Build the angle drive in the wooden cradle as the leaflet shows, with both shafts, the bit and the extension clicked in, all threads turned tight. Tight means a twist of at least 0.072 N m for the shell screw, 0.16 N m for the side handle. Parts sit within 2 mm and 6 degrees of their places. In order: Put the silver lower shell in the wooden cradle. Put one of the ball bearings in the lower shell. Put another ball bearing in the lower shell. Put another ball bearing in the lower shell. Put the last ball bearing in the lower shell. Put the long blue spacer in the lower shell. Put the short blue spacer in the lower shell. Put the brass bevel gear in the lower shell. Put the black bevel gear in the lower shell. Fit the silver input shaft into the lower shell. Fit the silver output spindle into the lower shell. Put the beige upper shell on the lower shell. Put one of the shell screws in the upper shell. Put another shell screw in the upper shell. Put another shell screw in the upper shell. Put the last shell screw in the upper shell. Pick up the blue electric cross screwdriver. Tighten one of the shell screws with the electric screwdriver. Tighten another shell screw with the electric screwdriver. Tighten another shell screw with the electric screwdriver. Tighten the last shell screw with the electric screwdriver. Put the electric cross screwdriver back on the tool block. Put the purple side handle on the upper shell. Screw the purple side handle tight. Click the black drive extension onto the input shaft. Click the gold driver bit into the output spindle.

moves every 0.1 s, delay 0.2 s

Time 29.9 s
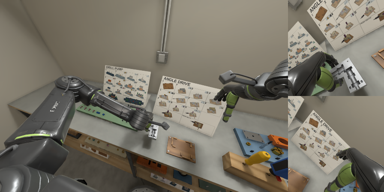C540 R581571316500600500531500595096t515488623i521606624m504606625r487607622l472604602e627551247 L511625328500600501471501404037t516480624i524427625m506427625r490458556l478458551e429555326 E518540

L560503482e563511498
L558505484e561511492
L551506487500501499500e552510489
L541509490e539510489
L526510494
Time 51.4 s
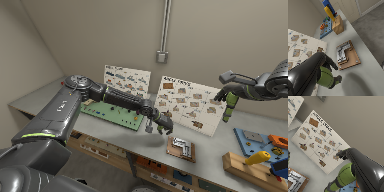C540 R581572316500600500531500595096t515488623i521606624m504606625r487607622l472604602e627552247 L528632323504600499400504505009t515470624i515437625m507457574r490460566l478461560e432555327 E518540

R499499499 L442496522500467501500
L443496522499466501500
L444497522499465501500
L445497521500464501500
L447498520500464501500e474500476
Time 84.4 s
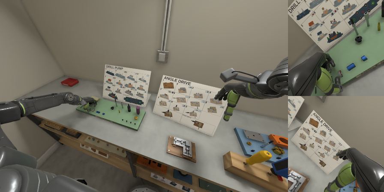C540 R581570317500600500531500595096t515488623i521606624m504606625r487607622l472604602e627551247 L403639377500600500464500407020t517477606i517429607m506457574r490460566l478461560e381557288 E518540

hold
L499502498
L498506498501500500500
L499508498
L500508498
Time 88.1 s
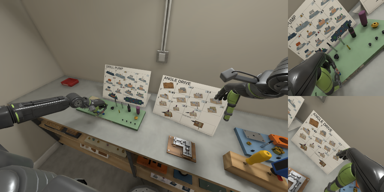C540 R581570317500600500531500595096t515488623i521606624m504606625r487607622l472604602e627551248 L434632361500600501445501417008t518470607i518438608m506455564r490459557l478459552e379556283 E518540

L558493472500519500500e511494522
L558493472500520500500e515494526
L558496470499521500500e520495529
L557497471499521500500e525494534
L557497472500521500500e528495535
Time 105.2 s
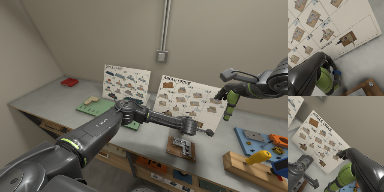C540 R580570316500600500531500595096t515488623i521606624m504606625r487607622l472604602e626551248 L563645333500600500467500406002t517466606i518442608m507456564r490458557l479459552e479581318 E518540

L492501502
L492501502
L491501502
L491501502
L492501501
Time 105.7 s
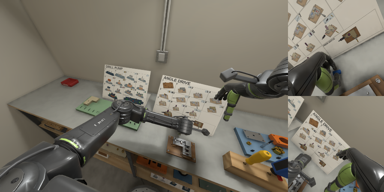C540 R581570316500600500531500595096t515488623i521606624m504606625r487607622l472604602e626551248 L559646334500600500467500406003t517467607i519443607m507456564r490458558l479459552e475581320 E518540

L492501502
L492501502
L492501501
L491502501
L491502502
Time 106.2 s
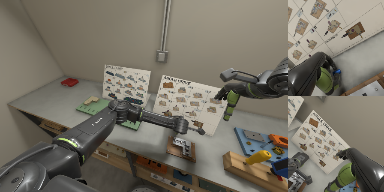C540 R581570316500600500531500595096t515488623i521606624m504606625r487607622l472604602e626551248 L555647336500600500467500406003t517467607i519443607m507456564r490458558l479459552e471582321 E518540

L492501502
L493500502
L495500501
hold
hold
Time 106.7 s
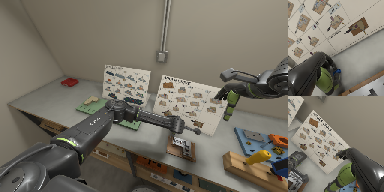C540 R581570316500600500531500595096t515488623i521606624m504606625r487607622l472604602e626551248 L552648337500600500467500406003t518467607i519443607m507456564r490458558l479459552e468582322 E518540

L499497499e501495501
L499493499
L499489500
L499487499
L499486499
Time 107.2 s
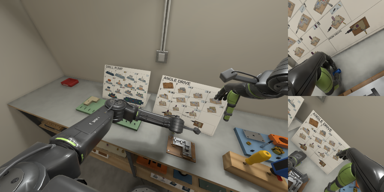C540 R581570316500600500531500595096t515488623i521606624m504606625r487607622l472604602e626551248 L551647337500600500467500406003t518467607i519443607m507456564r490458558l479459552e468581322 E518540

L499487499
L499488500
L499490500
L499493500
hold
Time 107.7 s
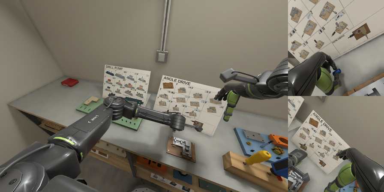C540 R581570316500600500531500595096t515488623i521606624m504606625r487607622l472604602e626551248 L551641337500600500467500406003t518467607i519443607m507456564r490458558l479459552e467578323 E518540

Li500504499
hold
hold
L498494498
L498488495
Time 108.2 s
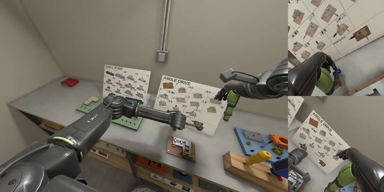C540 R581570316500600500531500595096t515488623i521606624m504606625r487607622l472604602e626551248 L551640337500600500467500406003t518467607i518443608m507456564r490458558l479459552e467578323 E518540

L499484487
L499484476e504494501
L499485464e508494500
L499489457
L500498461500500500500
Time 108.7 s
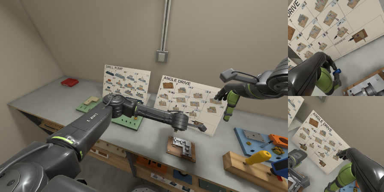C540 R581570316500600500531500595096t515488623i521606624m504606625r487607622l472604602e626551248 L551634332500600500467500406003t518467607i518443608m507456564r490458558l479459552e467576324 E518540

L499506470
L499510483
L499511492
L499507498
hold
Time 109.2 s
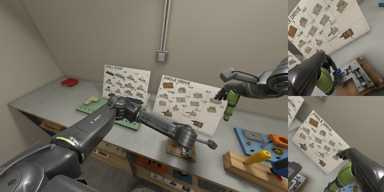C540 R581570317500600500531500595096t515488623i521606624m504606625r487607622l472604602e626551248 L551634315500600500467500406003t518467607i518443608m507456564r490458558l479459552e472578322 E518540

hold
hold
L500501499
L501503499500499500500
L500503499
hold
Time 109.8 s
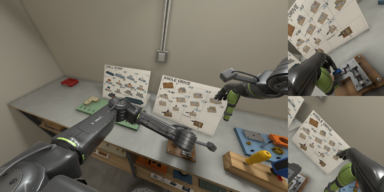C540 R581570317500600500531500595096t515488623i521606624m504606625r487607622l472604602e626551248 L551637314500600500467500406003t518467607i518443608m507456564r490458558l479459552e472579321 E518540

L498501499
L498501499
L498503500
L498504500
L499505499
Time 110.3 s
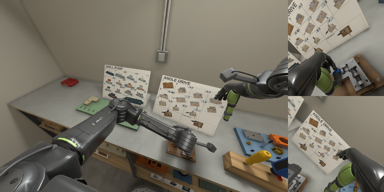C540 R581570317500600500531500595096t515488623i521606624m504606625r487607622l472604602e626551248 L552638314500600500468500405003t518467607i518443608m507456564r490458558l479459552e473580321 E518540

L499505499
L499504499t499496498e501499500
L499504500t499497498i501503498
Lt500499499i500501499
Lt501501500i500499500
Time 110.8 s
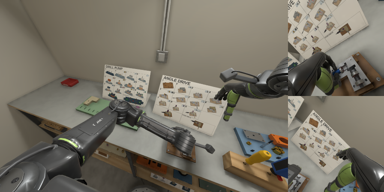C540 R581570317500600500531500595096t515488623i521606624m504606625r487607622l472604602e626551248 L551641314500600500468500405003t517467607i518443608m507456564r490458558l479459552e473582321 E518540

Lt501504502i500497500
Lt501507502i500495500
L499500499t500508502i499494499m500501505r500502503l500502502
Lm500500506r500503504l501502503
Lt500505500m500500506r500501506l500501506
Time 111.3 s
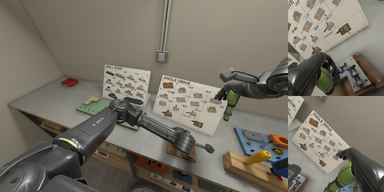C540 R581570317500600500531500595096t515488623i521606624m504606625r487607622l472604602e626551248 L552642315500600500468500405006t517468607i518439608m507456564r490458558l479459552e473581321 E518540

Lm500500505
Lm500500504r500499503
Lr500500502
Ll501500501
Lt500501500
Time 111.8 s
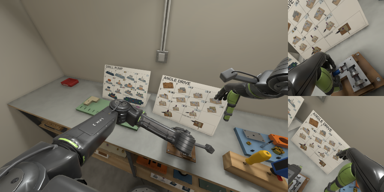C540 R581570317500600500531500595096t515488623i521606624m504606625r487607622l472604602e626551248 L552642314500600500468500405013t517474606i518435607m507456573r490460564l478460559e473581321 E518540

Lt501500500
hold
hold
Lt500499501
hold
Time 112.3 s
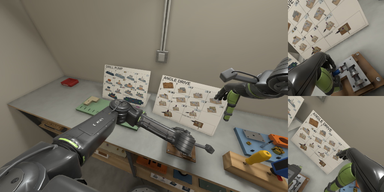C540 R581570317500600500531500595096t515488623i521606624m504606625r487607622l472604602e626551248 L552642314500600500468500405013t518474605i518435607m507456574r490460566l479460559e473581321 E518540

hold
Lt500500501e504490502
Le509476505
Lt500500502e513467505
L499500500e515464503
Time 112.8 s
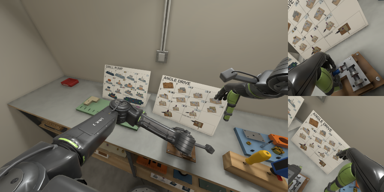C540 R581570317500600500531500595096t515488623i521606624m504606625r487607622l472604602e626551248 L552642314500600500468500405012t517473606i518435607m507456574r490460566l479460559e473580321 E518540

L500500500e517463500
L499500500501500499500e516465498
Re500501500 L499500500e517467495
L499500500500500500500e514477495
hold
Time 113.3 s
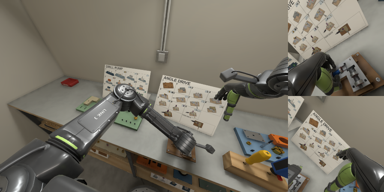C540 R581570317500600500531500595096t515488623i521606624m504606625r487607622l472604602e626551248 L552642314501600500468501405012t517473607i518435607m507456574r490460566l479460559e481561322 E518540

hold
Lt501500500
hold
L499500499t501499500
L499495499e498502501
L496489500t501501500i500499500e492502504
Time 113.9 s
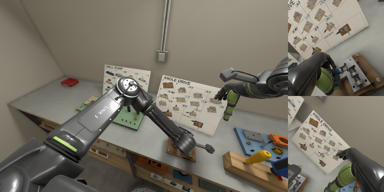C540 R581570317500600500531500595096t515488623i521606624m504606625r487607622l472604602e626551248 L552641315500600500468500405012t517473607i518435607m507456574r490460566l479460559e484555321 E518540

L487485504t500500499e481504508
L477485508e472501511
L463488514
L453491518e449498514
L445495522e438503511
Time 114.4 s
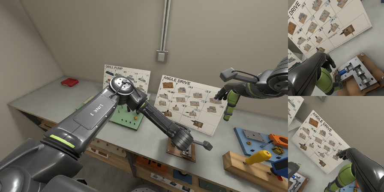C540 R580570317500600500531500595096t515488623i521606624m504606625r487607622l472604602e626551248 L545636317500600500468501405012t518472606i518434607m507456574r490460566l479460559e471555326 E518540

L441497523e434500506
L439498524500501500500e433493500
L439498524e433489494
L440499523e434490488
L439498524e435492481
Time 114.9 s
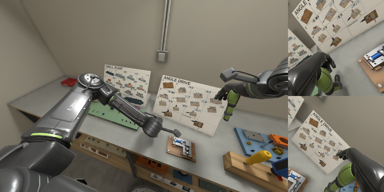C540 R581570316500600500531500595096t515488623i521606624m504606625r487607622l472604602e627551248 L519634328501600500467501406012t518472606i518434607m507456574r490460566l479460559e444554328 E518540

L440499524500501501500e433501474
L440499523e433506467
L439498524e437509461
L439499524500500500500e447504459
L439499524e453505458
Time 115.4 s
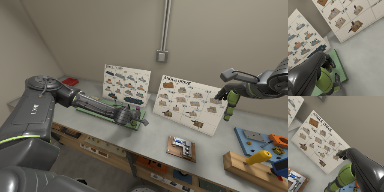C540 R581570316500600500531500595096t515488623i521606624m504606625r487607622l472604602e627551248 L487634341500600500466500406012t518472606i518434607m507456574r490460566l479460559e408552317 E518540

L440498523500501500500
L440499523
L440499524
L442500523
L444502522
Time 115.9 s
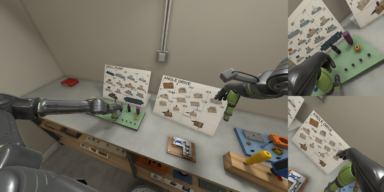C540 R581570317500600500531500595096t515488623i521606624m504606625r487607622l472604602e627551248 L452634356501600500465500406012t518472606i518434607m507456574r490460566l479460559e383555292 E518540

L452506518500501500500
L462508515
L476510509
L487510504
L495506501
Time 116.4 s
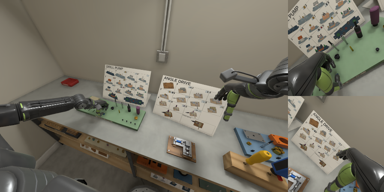C540 R581570317500600500531500595096t515488623i521606624m504606625r487607622l472604602e627551248 L428636366501600500464500407012t518472606i518434607m507456574r490460566l479460559e380556286 E518540

hold
hold
hold
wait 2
L503498499
hold
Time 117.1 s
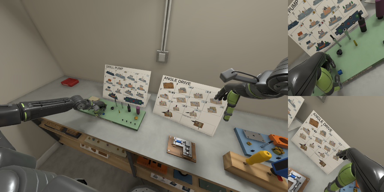C540 R581570317500600500531500595096t515488623i521606624m504606625r487607622l472604602e627551248 L424640368501600500464500407012t518472606i518434607m507456574r490460566l479460559e380556287 E518540

hold
hold
L501504498501500501500
L501509497502500501500
L502510498
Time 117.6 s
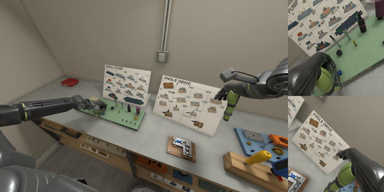C540 R581570317500600500531500595096t515488623i521606624m504606625r487607622l472604602e627551248 L425640368500600500464500407012t518472606i518434607m507456574r490460566l479460559e380556287 E518540

L501508499
L500505499500500501500
hold
hold
L501498498t500495500i501504500
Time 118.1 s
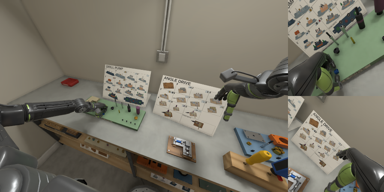C540 R581570317500600500531500595096t515488623i521606624m504606625r487607622l472604602e627551248 L425644368499600502464501407012t518472606i518434607m507456574r490460566l479460559e381557289 E518540

hold
Li500504500
Lt500498500i500504500
Li500504500
Lt500498500i501505500
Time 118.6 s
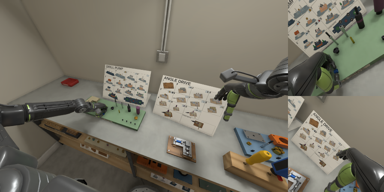C540 R581570317500600500531500595096t515488623i521606624m504606625r487607622l472604602e627551248 L425644367499600502464501407005t518467606i518439607m507456574r490460566l479460559e381557289 E518540

Lt500497500i501505500
Lt500501500i500501500
Lt500498498i500502498m500500499r500500499l500500499
Li500503497m500500497r500500497l500500497
Lt501496498i501504498
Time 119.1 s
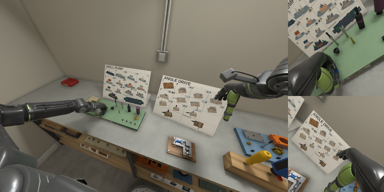C540 R581570317500600500531500595096t515488623i521606624m504606625r487607622l472604602e627551248 L425644368499600502464501407002t518466607i519442609m507456574r490460566l479460559e381557289 E518540

Lm500500497r500500497l500500498
Lm500500497r500500497l500500498
Lt500497499m500500497l501499498
Lm500500497r500500497l501499498
L501498499
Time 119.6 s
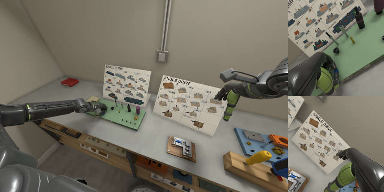C540 R581570317500600500531500595096t515488623i521606624m504606625r487607622l472604602e627551248 L425644367499600502464501407002t518466606i519442608m507456569r490460561l479460556e381557289 E518540

L502493498m500500497r500499498l500500498
L505488497
L514485492501501500500
L526486487501503500500r499499499l500499499
L538488481500507500500
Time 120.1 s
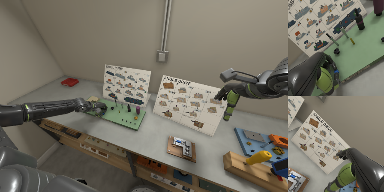C540 R581570317500600500531500595096t515488623i521606624m504606625r487607622l472604602e627551248 L427642367499600502464501407002t518466606i519442608m507456565r490459558l479460553e381557287 E518540

L547490477499511500500
L554492474499515500500
L557494472500517500500
L558495471500519500500e514497523
L557496472500521500500e518497526
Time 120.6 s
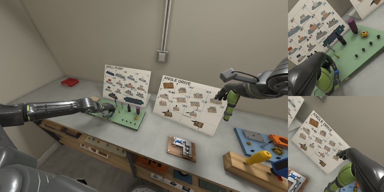C540 R581570317500600500531500595096t515488623i521606624m504606625r487607622l472604602e627551248 L447637357499600502450501413002t518466606i519442608m507456565r490458557l478458552e382557290 E518540

L558495472500523499500e521496529
L557496471499523499500
L558495471499524500500
L557496472499524500500
Re500501500 L557496471500524500500e542493534
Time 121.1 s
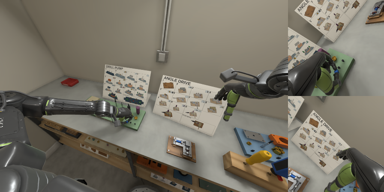C540 R581570317500600500531500595096t515488623i521606624m504606625r487607622l472604602e627551248 L477635342500600502421501439002t518466606i519442608m507456565r490458557l478458552e392555303 E518540

L558495471500524500500
L558495471499524500500
L558495472499524499500
L557495471500523499500e561489522
L557495471500521499500
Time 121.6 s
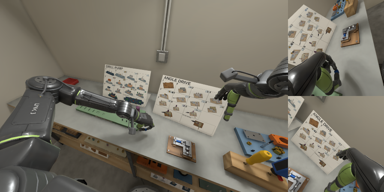C540 R581570317500600500531500595096t515488623i521606624m504606625r487607622l472604602e627551248 L511633325499600501401500484002t518466606i519442608m507456565r490458557l478458552e421551323 E518540

L556496471500520500500
L556497471499518500500
L555498472500516499500
L552500473500513499500e555513497
L545503476500509499500e549511494
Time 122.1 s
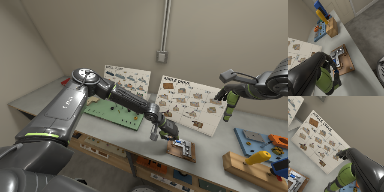C540 R581571316500600500532500595096t515488623i521606624m504606625r487607622l472604602e627552247 L541632310499600500402499521002t518466606i519442608m507456565r490458557l478458552e454551328 E518540

L535506481500505500500
L522508488
L511509494500501499500
L503506498
hold
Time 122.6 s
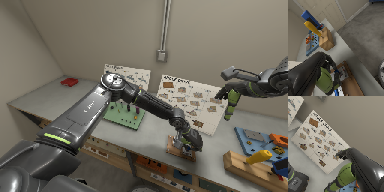C540 R580569316500600500531500595096t515488623i521606624m504606625r487607622l472604602e626551248 L560633301499600500406499533002t518466606i519442608m507456565r490458557l478458552e470554326 E518540

hold
hold
hold
hold
L497499500
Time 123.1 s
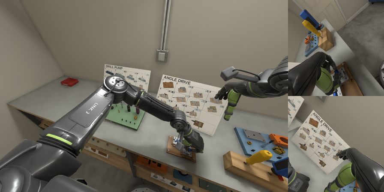C540 R581569316500600500531500595096t515488623i521606624m504606625r487607622l472604602e626551248 L561635300500600500406500534002t518466606i519442608m507456565r490458557l478458552e472556325 E518540

L496499500
hold
hold
hold
L498503499
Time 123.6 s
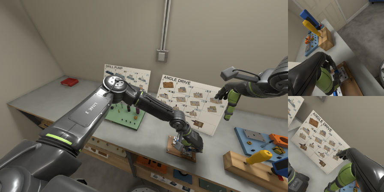C540 R581569316500600500531500595096t515488623i521606624m504606625r487607622l472604602e626551248 L561635300500600500406500534002t518466606i519442608m507456565r490458557l478458552e471555326 E518540

L497505499501500500500
L497505500
L498502500
L499501500
L499501500
L499503499t501496498i500504498r500499500
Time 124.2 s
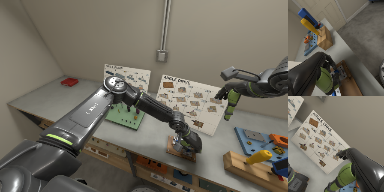C540 R581569316500600500531500595096t515488623i521606624m504606625r487607622l472604602e626551248 L560637301500600501406499534002t518466606i519442608m507456565r490458557l478458552e471556326 E518540

L499504499
L499505499
L499505499
L498504499
L498504499t500497499i500503499
